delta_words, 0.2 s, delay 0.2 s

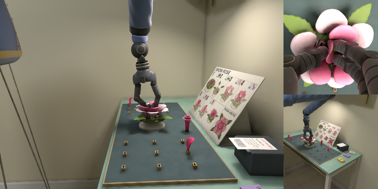R 31 266 875, 15 99 0, 98 -15 -16, 6, tips 0 -15 177, 15 12 178, -15 15 178. Base. Camera 1174, 0 23 97, 100 2 0

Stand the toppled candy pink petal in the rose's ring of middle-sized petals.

R right 0 close 6t500504498i500497499m500497498 B500500500
